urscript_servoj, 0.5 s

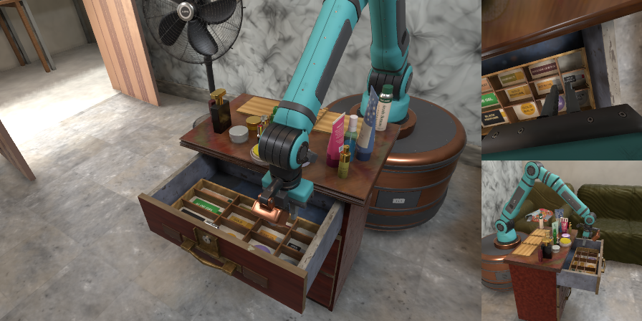R joints -13 32 99 0 57 -1, 803 175 571, -15 -4 -99, -25 97 0, 14. Camera 1217 555 1152, -47 -65 -59, -77 63 -8
servoj([-0.2323, 0.5509, 1.7363, -0.0053, 0.9998, -0.0188])
rq_move(223)

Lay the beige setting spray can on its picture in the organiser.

servoj([-0.2364, 0.4090, 1.6798, 0.0344, 1.4050, 0.0871])
rq_move(214)
